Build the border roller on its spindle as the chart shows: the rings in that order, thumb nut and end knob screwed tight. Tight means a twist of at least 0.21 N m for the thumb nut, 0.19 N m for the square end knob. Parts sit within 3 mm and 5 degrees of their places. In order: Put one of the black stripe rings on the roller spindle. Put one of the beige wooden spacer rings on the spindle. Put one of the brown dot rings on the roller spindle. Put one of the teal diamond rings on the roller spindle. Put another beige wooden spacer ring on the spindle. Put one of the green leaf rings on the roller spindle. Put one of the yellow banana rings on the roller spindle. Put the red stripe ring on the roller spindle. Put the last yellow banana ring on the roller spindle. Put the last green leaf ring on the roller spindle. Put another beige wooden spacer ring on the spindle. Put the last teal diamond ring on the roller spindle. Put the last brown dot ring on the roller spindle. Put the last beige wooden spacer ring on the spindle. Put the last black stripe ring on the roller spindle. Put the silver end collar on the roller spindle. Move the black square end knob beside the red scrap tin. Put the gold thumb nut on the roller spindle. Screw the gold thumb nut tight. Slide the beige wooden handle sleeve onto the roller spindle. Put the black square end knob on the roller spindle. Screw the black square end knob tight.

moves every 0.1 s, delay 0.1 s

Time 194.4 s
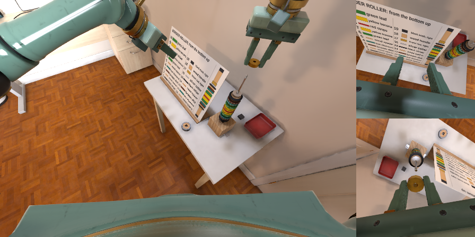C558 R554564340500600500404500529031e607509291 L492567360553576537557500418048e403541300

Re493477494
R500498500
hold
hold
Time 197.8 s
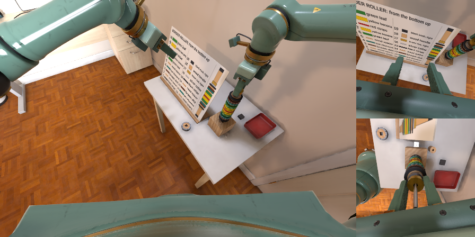C558 R552590337500600500579500561031e609522294 L492567360553576537557500418048e403541300

R500501499501556500500
R500501499500556500500
R500501500500556500500
R500501500500556500500
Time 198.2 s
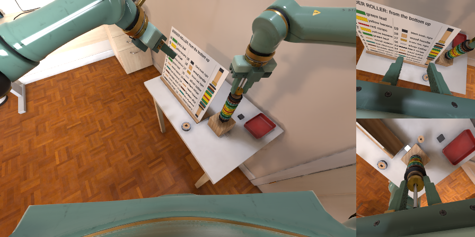C558 R552591337500600501596500473031e609525294 L492568360553576537557500418048e403542300

R500501499500555500500
R500501499500555500500
R500501500500556500500e501505500
R500501500500556500500
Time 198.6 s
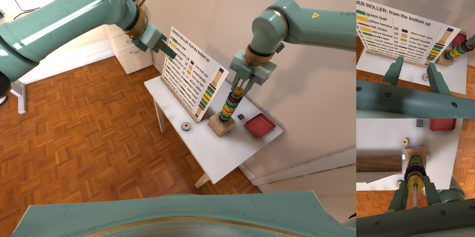C558 R552590337500600501545501411031e610527294 L492567360553576537557500418048e403541300

R500501500500556500500
R501501500500556500500
R501501499500556501500
R500501499500554500500
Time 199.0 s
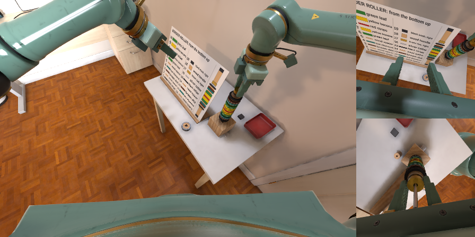C558 R552590337500600501465501406031e610531294 L492567360553576537557500418048e403541300

R500501500500542500500
R500501500500528500500
R500501499500515500500
hold
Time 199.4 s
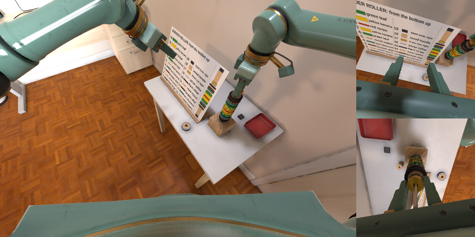C558 R552591337500600501435501424031e610533294 L492567360553576537557500418048e403541300

hold
R501501500500500500514
R501501500500500500509
hold
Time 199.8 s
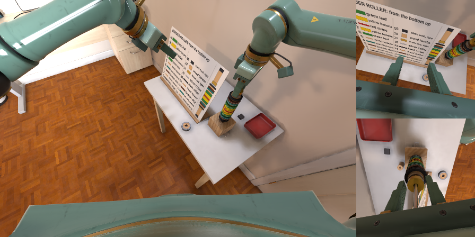C558 R552591337500600501434500425040e610533294 L492567360553576537557500418048e403541300

hold
R499499499500496500500
R499499499500477500500e500493500
R500499499500457500500
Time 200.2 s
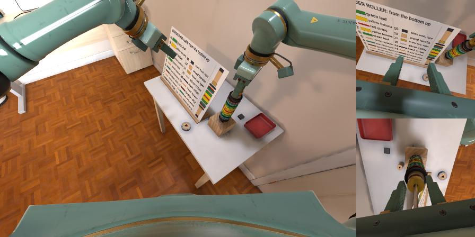C558 R552591337500600501453500411040e610532294 L492567360553576537557500418048e403541300

R500499499500447500500
R500499499500446500500
R500499500500446500500
R500499500500445500500
